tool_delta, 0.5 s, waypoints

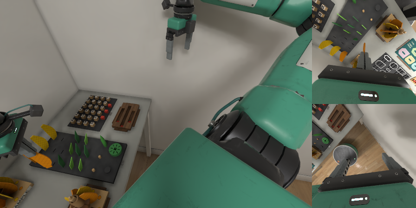R 92 251 546, 0 100 0, 67 0 74, 110. L -389 416 199, 0 100 0, 35 0 -94, 2. Base. Camera 654, 0 71 70, 100 0 0

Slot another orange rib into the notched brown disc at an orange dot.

R500500500500500500500 L532648511499500605498 B500500500
